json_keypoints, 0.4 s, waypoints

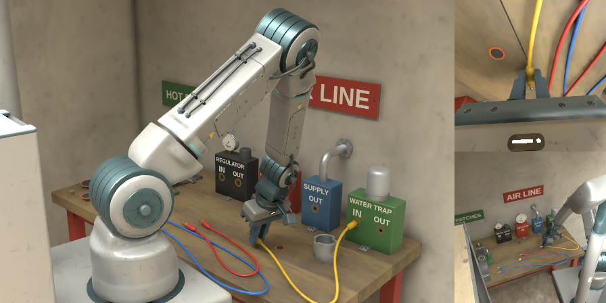R 496 178 31, 4 36 -93, -100 9 -1, 14. Camera -330 -739 660, 59 74 -31, 78 -62 0
{"arm": {"points": [491.4, 134.7, 143.0, 512.7, 176.5, 31.3, 479.0, 179.5, 31.1]}}

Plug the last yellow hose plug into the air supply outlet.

{"arm": {"points": [497.1, 138.6, 196.9, 525.6, 169.7, 84.1, 507.7, 179.4, 84.0]}}
